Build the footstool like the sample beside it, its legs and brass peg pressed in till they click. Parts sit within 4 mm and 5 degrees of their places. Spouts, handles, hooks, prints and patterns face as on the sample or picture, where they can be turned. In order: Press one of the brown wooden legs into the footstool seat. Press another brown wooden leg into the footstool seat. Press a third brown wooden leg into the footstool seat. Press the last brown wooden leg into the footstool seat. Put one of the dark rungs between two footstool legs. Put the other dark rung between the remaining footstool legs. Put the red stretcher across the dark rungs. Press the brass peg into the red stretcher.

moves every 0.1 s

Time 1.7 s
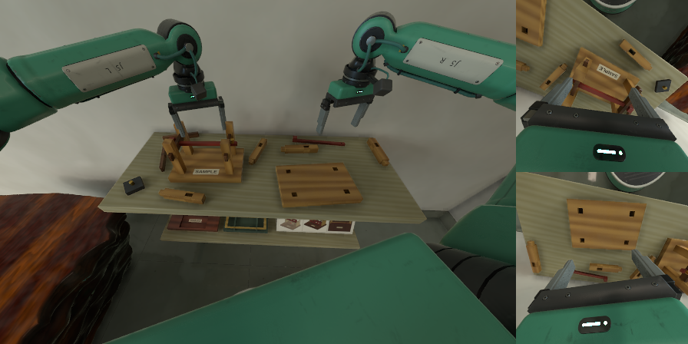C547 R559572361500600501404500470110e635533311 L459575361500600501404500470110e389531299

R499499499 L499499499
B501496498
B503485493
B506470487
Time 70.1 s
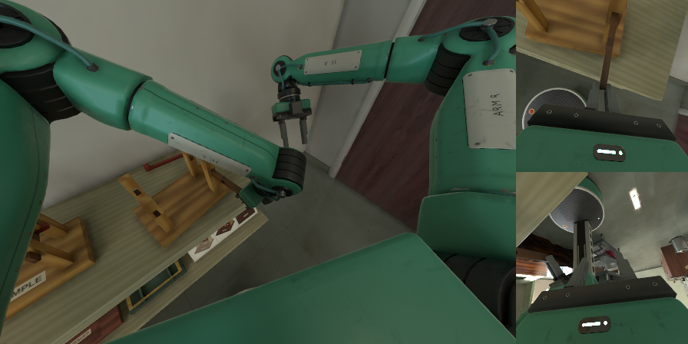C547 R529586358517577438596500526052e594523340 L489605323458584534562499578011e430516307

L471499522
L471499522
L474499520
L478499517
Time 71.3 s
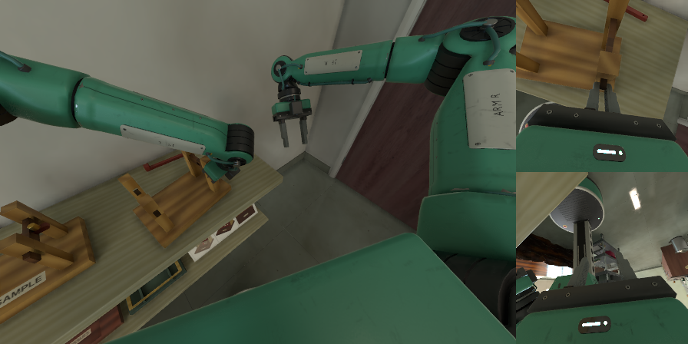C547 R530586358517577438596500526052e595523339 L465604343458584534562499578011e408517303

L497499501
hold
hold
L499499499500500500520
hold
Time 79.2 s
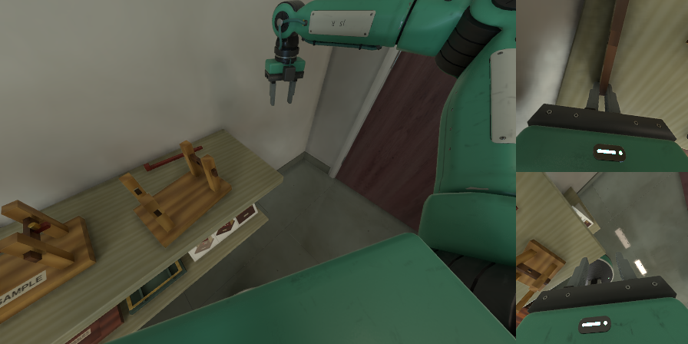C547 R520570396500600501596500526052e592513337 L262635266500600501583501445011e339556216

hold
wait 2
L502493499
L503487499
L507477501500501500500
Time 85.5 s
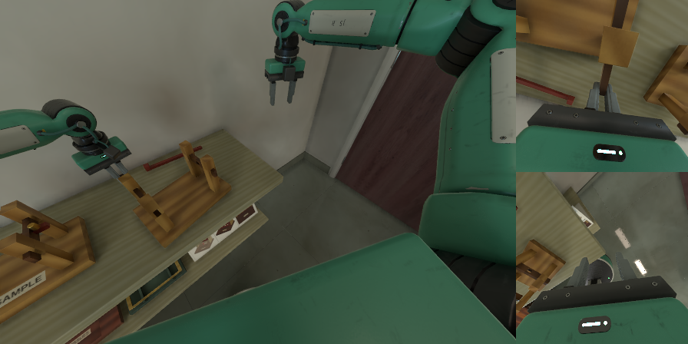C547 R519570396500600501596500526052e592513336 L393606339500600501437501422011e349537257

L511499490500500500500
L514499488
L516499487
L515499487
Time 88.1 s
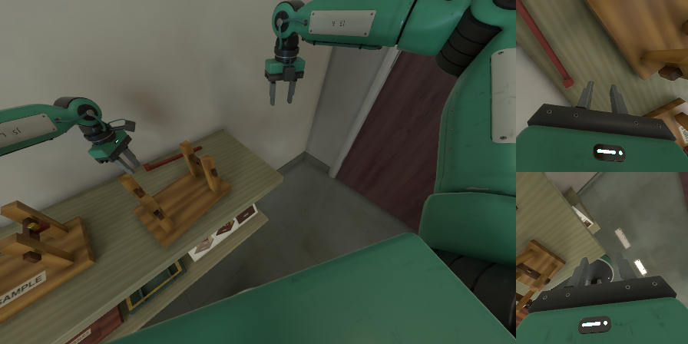C547 R519570396500600501596500526052e592513336 L390610357515599502506501400041e354540267

L490512531502468494537
L490513530503470494500
L491514526503474495500
L493515520502480497500
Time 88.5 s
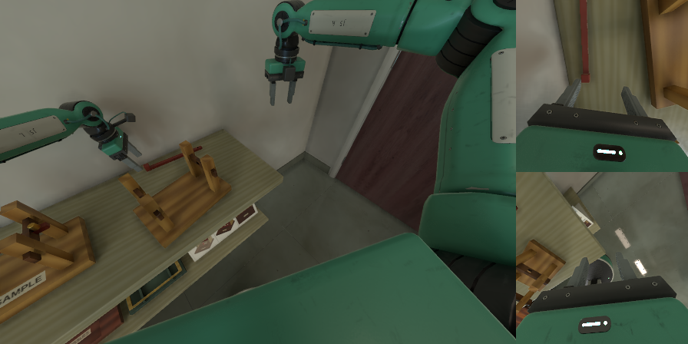C547 R520570396500600501596500526052e592513336 L386616370521597512548501412078e357546272

L496515512502488499500
L498512505502494500500
L500507501501498500500
hold
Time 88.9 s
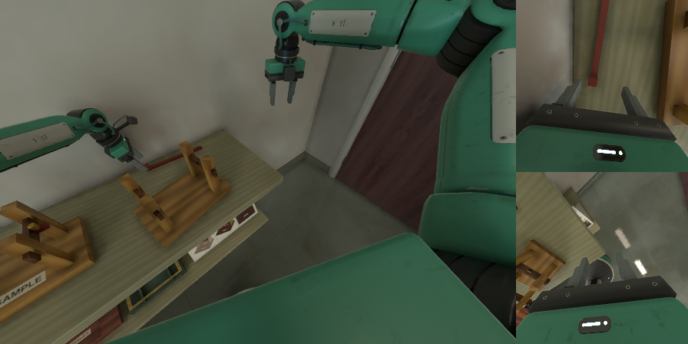C547 R520570396500600501596500526052e592513336 L384621373521596516559501419078e358549274

L501499499
hold
hold
L500503499
L500508499e503503504
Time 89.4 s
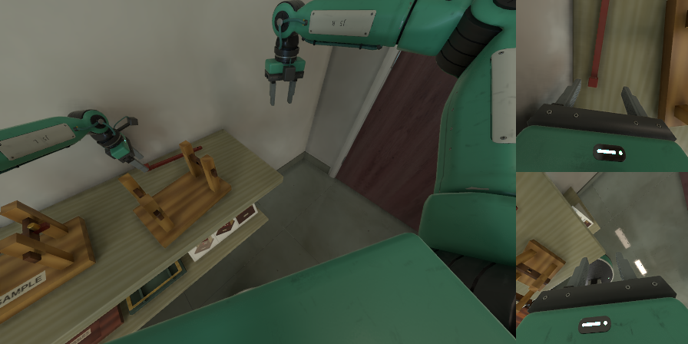C547 R519570396500600501596500526052e592513336 L384623373521596516558501419078e358549274

L501514498500500499500e503506505
L501517498
L500518499
L500516499
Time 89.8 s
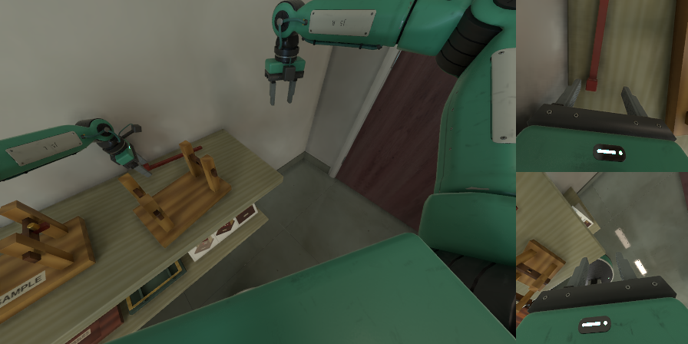C547 R519570396500600501596500526052e592513336 L384630373522596516558500419078e358552275

L500511499
L501507499
hold
hold
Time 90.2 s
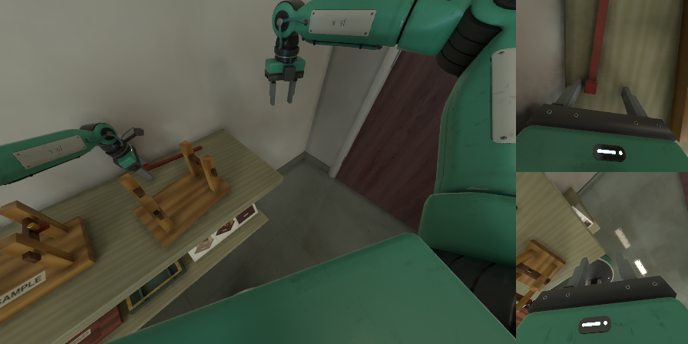C547 R519570396500600501596500526052e592513336 L385633373522596516558501419078e358554275

L500499499500500500460
L500499499500500500460
L500499499500500500460
L500498499500500500460
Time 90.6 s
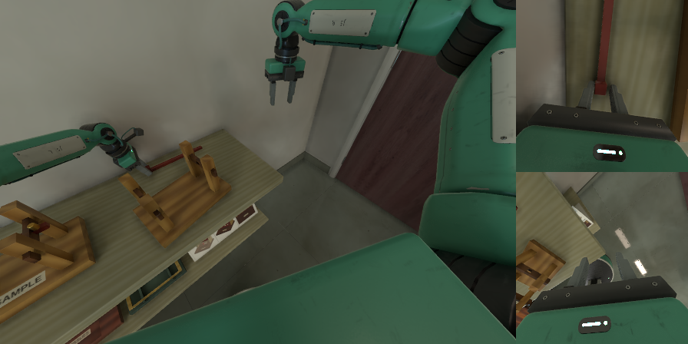C547 R520570396500600501596500526052e592513336 L384633373522596516558500419021e358554275

L501498499500500500470
hold
hold
L500499499
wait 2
L500494499
L500487498
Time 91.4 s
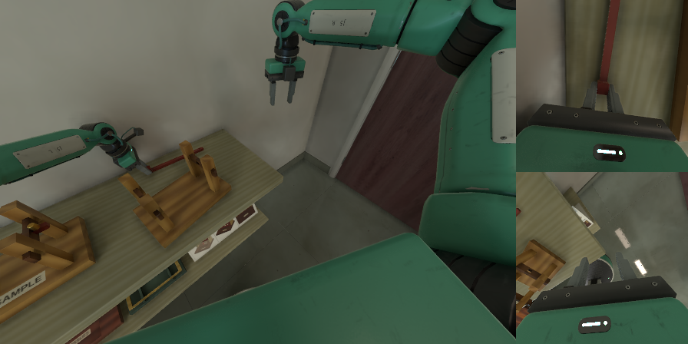C547 R520570396500600501596500526052e592513336 L384633373522596516558500419019e358553275

L500476494
L500467489500499500500
L499458481
L498453474500498500500e487476475
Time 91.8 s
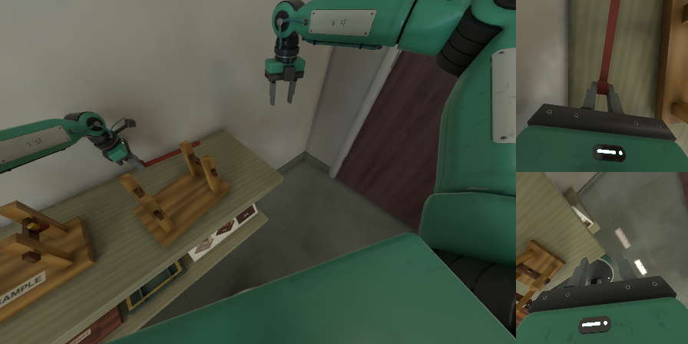C547 R520570396500600501596500526052e592512336 L384620369521596516559501419019e355547270

L497450468500498500500e486475470
L497450464500498499500e486479467
L497451462499497499500e487482465
L496451462499497500500
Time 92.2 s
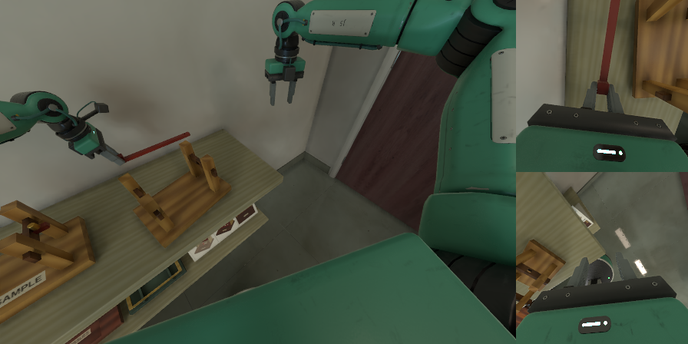C547 R520570396500600501596500526052e592513336 L383599354521596518562501422019e348537254

L496451462499498500500
L497453461500498499500
L497460457500497499500
L496470453499497500500
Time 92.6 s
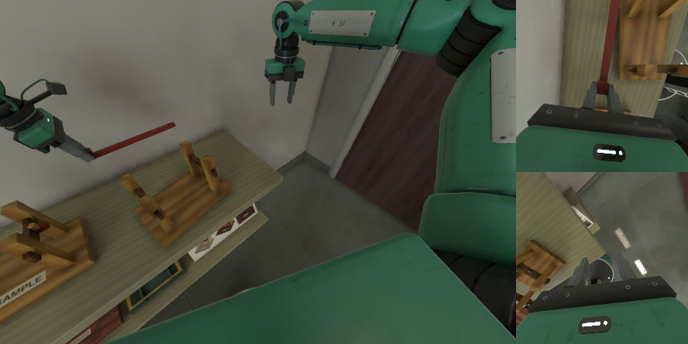C547 R519570396500600501596500526052e592513336 L381580338520596519565501424019e344533238

L495481447499498500500e491506456
L495491443499498500500e492511451
L495498439499497500500e493519447
L494500438500497499500e496527446
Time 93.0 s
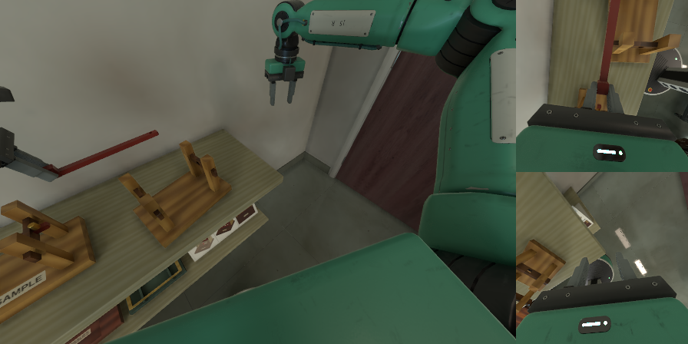C547 R519570396500600501596500526052e592513336 L378575314519596519568501427019e340538216

L494500438500498499500e500529446
L495500438499498500500
L495500438499497500500
L495501439
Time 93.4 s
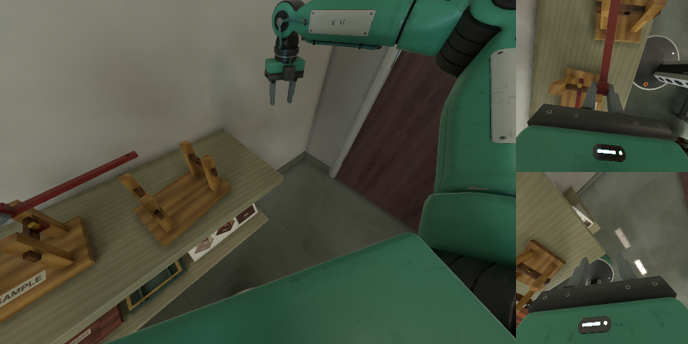C547 R519569396500600501596500526052e592513337 L375575288518596521571502430019e342553192

L496504442499498499500
L496509447499497500500
L497521459499497500500
L498534473499498500500
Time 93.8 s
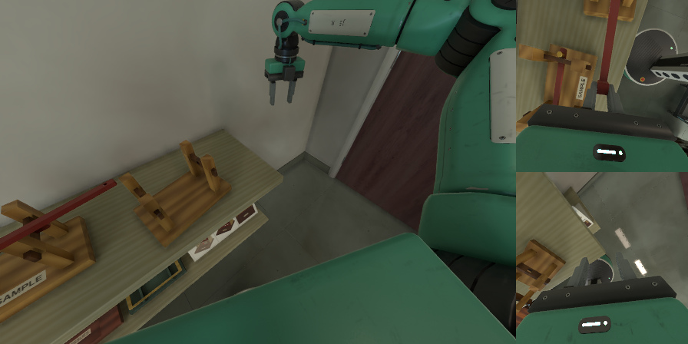C547 R519569396500600501596500526052e592513337 L373580267517596521574501433019e349570174

L500545487499498500500e517521474
L502550497500498500500e514515481
L505542504500498500500e507507490
L507531506
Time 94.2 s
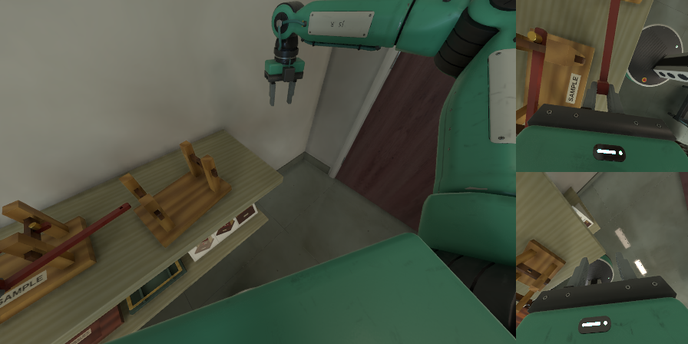C547 R519570396500600501596500526052e592513337 L374601265517596520576500435019e355577166

L507516507
L506506505
L504500503
hold
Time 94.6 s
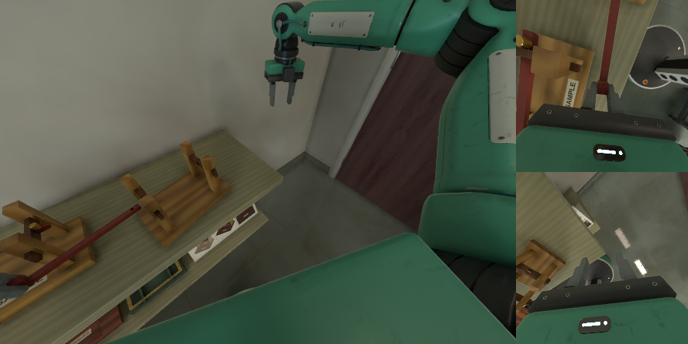C547 R519570396500600501596500526052e592513337 L376606267517596520576501435019e354575166

hold
L501499499501499500500
hold
L501499499500500500500
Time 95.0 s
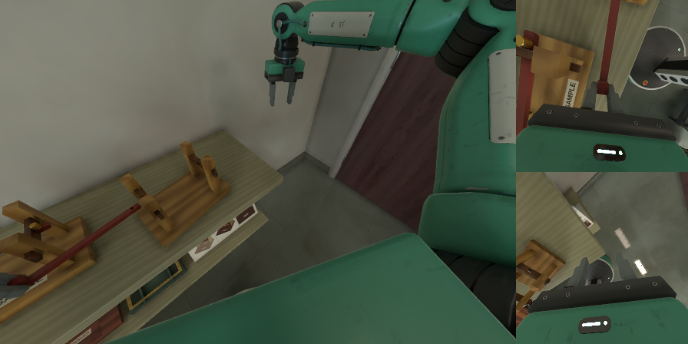C547 R519570396500600501596500526052e592513337 L376606267517596521577501436019e354576166

hold
L501498500
L502497501
L504496502
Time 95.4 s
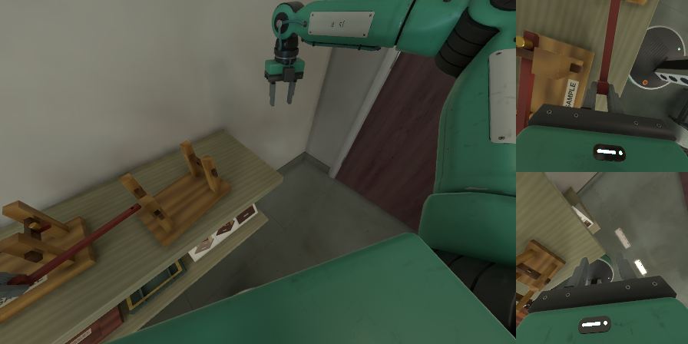C547 R519570396500600501596500526052e592513337 L376605267517596521576501436019e354575167

L505496502
L505497503
L505497504
L508498507
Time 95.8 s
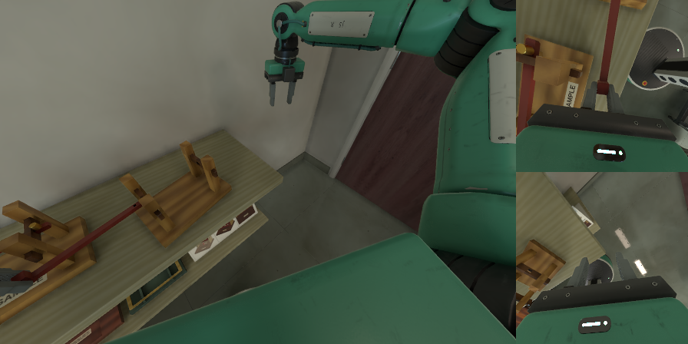C547 R519570396500600501596500526052e592513337 L378604269517596521576501435019e352573169

L511499511
L515499518
L519498523501500500500
L522498526
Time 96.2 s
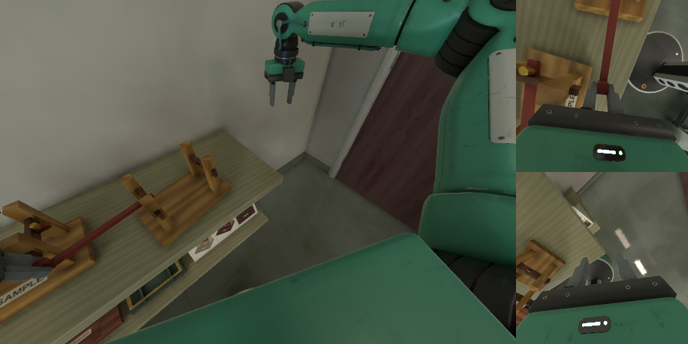C547 R519570396500600501596500526052e592513337 L384604277517596521576501436019e347566178

L523499527
L524499527
L523498526
L523498527
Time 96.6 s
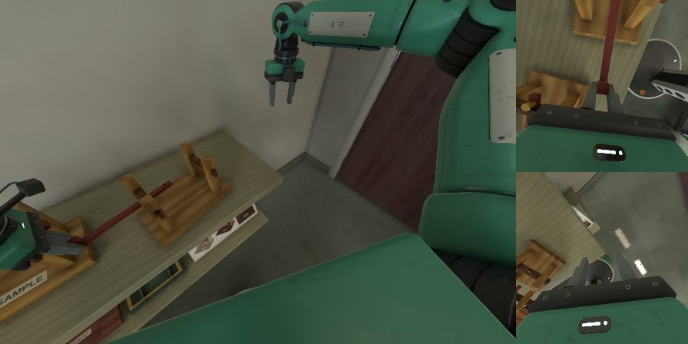C547 R519570396500600501596500526052e592513337 L392604287517596521576501435019e341554195

L523499527
L523499527e498472546
L523499526
L520498524
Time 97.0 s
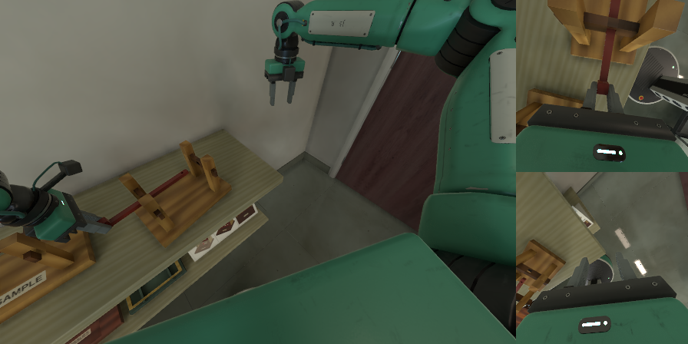C547 R519570396500600501596500526052e592513337 L403603300517596521576501435019e340542214

L517498520
L513498514
L510499510
L509499510
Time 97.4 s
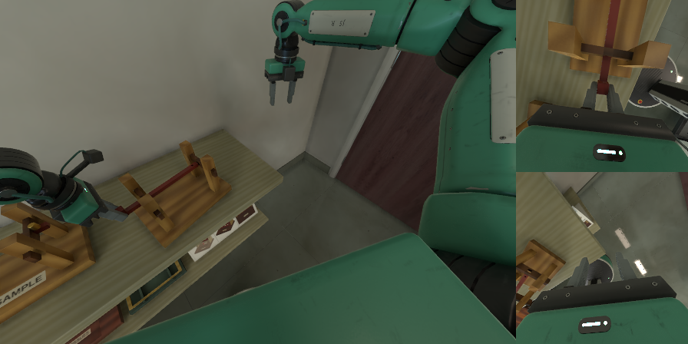C547 R519570396500600501596500526052e592513336 L409603308517596521576501435019e341537225

L511499512
L512498514
L512498514
L509499510
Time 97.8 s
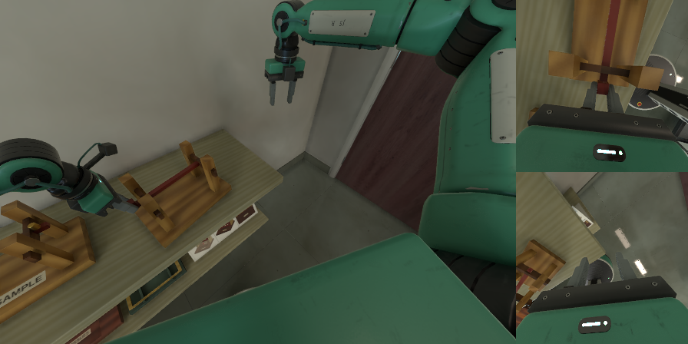C547 R519570396500600501596500526052e592513336 L414603313517596521576501435019e343534234

L506499505
L502499502
L501499500
hold
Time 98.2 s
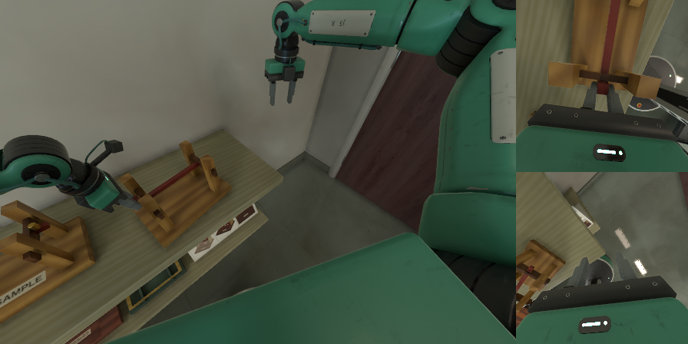C547 R519570396500600501596500526052e592513336 L415603315517596521576501435019e343534236

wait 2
L500498498
L499498498
hold
L500499499
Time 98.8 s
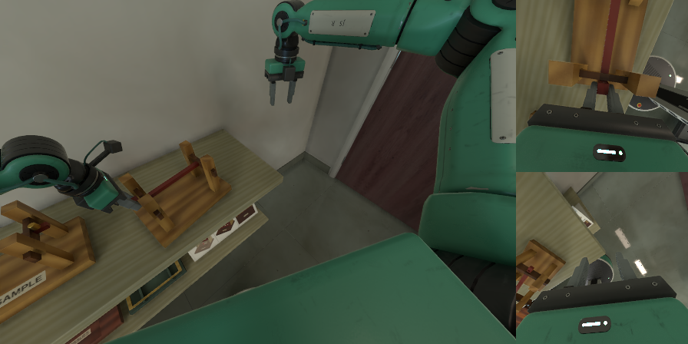C547 R519570396500600501596500526052e592513336 L415603315517596521576501435019e343534236

hold
hold
L501499499500500500520
hold
hold
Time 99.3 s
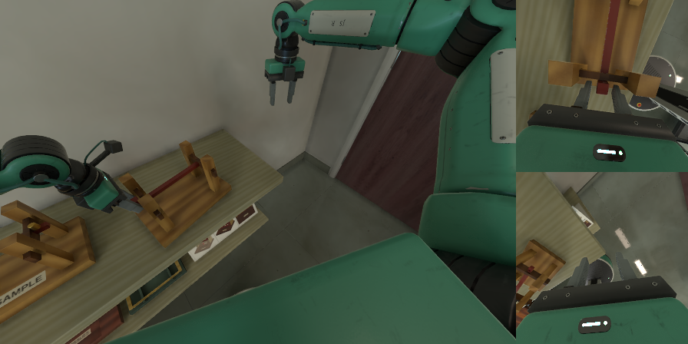C547 R519570396500600501596500526052e592513336 L415603315517596521576501435039e343534236

hold
L499498498
L497496495
L493493489e498499487
L489490481500499501500
